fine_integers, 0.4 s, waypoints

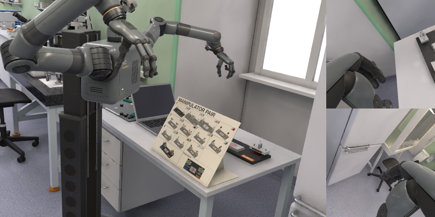R 338 -447 532, 0 1 -100, 98 -19 0, 96, tips 17 -13 122, 29 106 123, 6 107 125, -18 107 121. L 456 641 327, -1 0 -100, -98 20 1, 34, tips 17 -22 123, 26 -72 124, 6 -71 125, -13 -40 67. Base. Camera 694 -1296 715, -28 91 -31, 95 32 7
33760,-44732,53161,-24179,-19972,-46,9600,1685,-1275,12192,2906,10600,12348,560,10703,12460,-1797,10682,12107,45609,64055,32686,19860,-24219,-35,3368,1709,-2155,12326,2581,-7196,12448,560,-7150,12506,-1312,-4038,6676,0,0,0

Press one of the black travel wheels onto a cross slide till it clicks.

33811,-44640,53206,-24186,-19971,-29,9600,1682,-1267,12195,2905,10593,12350,560,10697,12462,-1797,10676,12109,45504,64223,32672,19862,-24220,-10,3409,1697,-2209,12377,2576,-7245,12442,560,-7094,12464,-1312,-4039,6746,2,0,1902
